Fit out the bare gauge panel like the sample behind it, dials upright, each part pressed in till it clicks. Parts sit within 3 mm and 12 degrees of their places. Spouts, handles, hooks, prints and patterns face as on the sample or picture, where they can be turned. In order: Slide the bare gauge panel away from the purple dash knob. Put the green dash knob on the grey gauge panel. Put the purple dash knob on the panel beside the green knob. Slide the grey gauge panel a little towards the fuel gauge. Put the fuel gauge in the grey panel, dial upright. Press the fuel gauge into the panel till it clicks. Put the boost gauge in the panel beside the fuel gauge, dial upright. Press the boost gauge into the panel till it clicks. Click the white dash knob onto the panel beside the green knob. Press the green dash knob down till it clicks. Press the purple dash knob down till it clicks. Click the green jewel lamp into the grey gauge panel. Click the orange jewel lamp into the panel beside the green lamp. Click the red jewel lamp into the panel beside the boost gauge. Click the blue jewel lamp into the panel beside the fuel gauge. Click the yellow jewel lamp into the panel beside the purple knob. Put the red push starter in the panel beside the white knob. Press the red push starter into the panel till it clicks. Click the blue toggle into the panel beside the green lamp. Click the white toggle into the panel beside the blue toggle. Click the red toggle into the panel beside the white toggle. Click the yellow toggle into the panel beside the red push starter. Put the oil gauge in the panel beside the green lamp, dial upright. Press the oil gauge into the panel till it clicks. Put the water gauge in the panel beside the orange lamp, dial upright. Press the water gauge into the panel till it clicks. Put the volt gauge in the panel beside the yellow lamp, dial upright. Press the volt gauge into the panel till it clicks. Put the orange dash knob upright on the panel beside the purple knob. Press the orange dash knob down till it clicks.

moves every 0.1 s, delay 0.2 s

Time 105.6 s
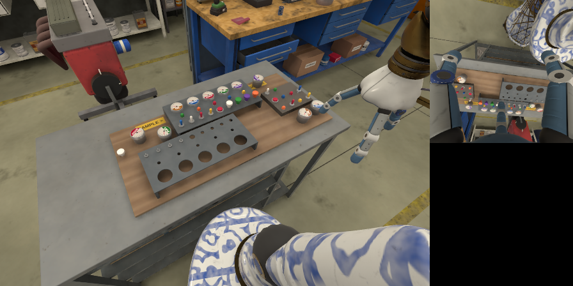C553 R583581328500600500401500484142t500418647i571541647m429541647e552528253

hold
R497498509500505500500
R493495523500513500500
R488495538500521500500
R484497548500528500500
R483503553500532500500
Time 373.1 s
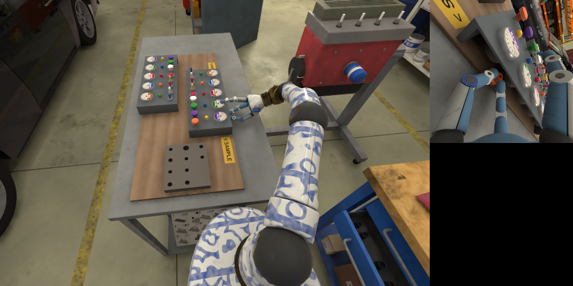C553 R519656414410542489468454583059t500485649i571541646m487506647e566595348

hold
Rt500497499m497502499
hold
Rt500497499
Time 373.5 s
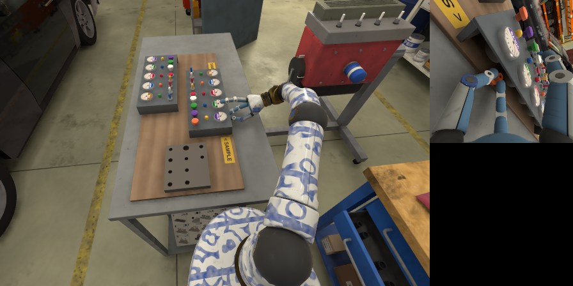C553 R519656414410542488468454583059t500485649i571541646m487506647e566595348

Rt500497499m497502500
Rt500497499m496503501
Rt500497499
Rt500496499
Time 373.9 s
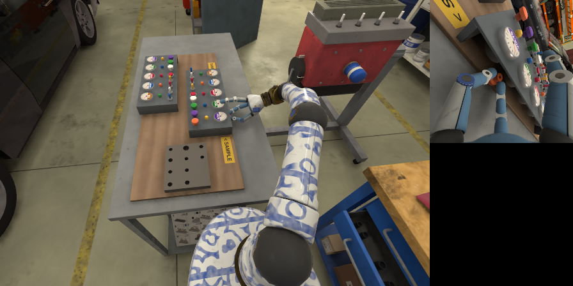C553 R519656414410542488468454583065t500480647i571541646m483509646e566595348

hold
Rt500499500m499501500
hold
hold
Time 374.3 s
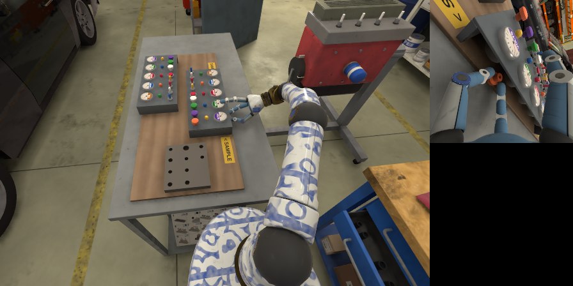C553 R519656414410542488468454583069t500477647i571541646m480511647e566595348

R497499499
R494499499
hold
R499500500
hold
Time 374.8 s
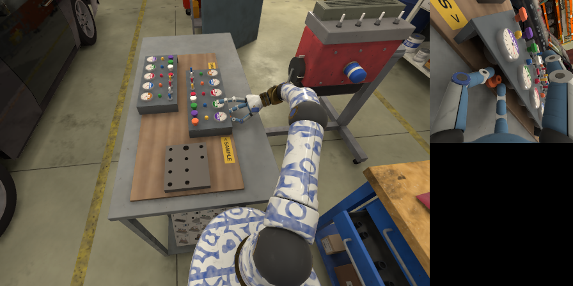C553 R518656413410542488468454583069t500477647i571541646m480511647e565595348

hold
Rt500507500m504498500
hold
Rt500507500m504498501
Rt500504499m504498500
Rt500503500m505497500
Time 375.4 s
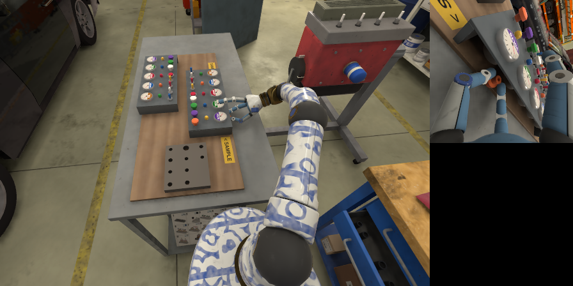C553 R518656413410542488468454583064t500483647i571541646m483510647e565595348

Rt500504499
Rt500505499m505497500
Rt500507498m506495499
Rm507494497
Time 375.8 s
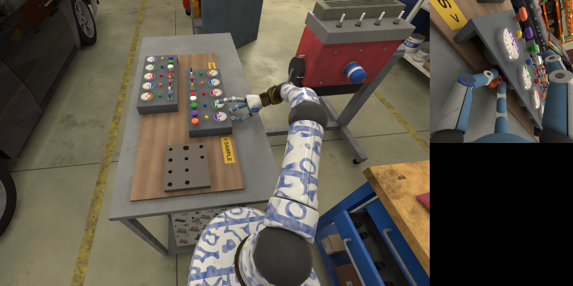C553 R518656413410542488468454583061t500485647i571541646m485509648e565595348

Rt500506497m507491496
hold
hold
R508496501
